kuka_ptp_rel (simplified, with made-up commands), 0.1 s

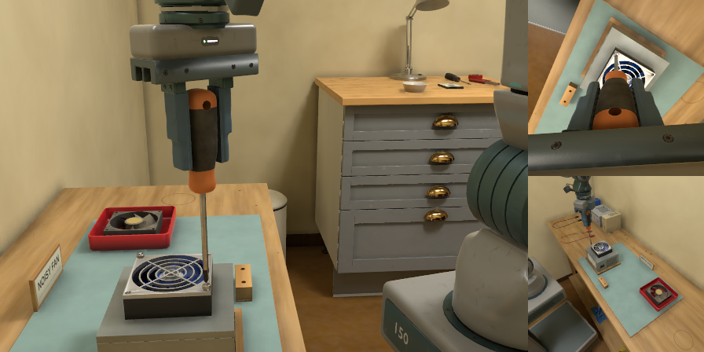R joints 0 -1 -7 112 0 69 59, 427 -47 276, -1 1 -100, 92 40 0, 32. Torso joints 462. Camera 504 438 408, -27 -91 -30, -96 28 0

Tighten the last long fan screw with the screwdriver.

PTP_REL {A1 -0.12, A2 0.00, A3 -0.01, A4 0.01, A5 -0.25, A6 0.07, A7 -12.31}
GRIP(22.5)
